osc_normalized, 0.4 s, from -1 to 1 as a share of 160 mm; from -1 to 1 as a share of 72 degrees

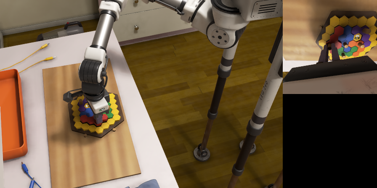R 695 81 815, 1 0 -100, 27 -96 0, 12. Base. Camera 705 844 1766, -14 -66 -74, -98 21 0

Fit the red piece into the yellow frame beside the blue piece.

[-0.001, -0.001, -0.059, 0.000, 0.000, 0.000, 1.00, 0.000, 0.000, 0.000]
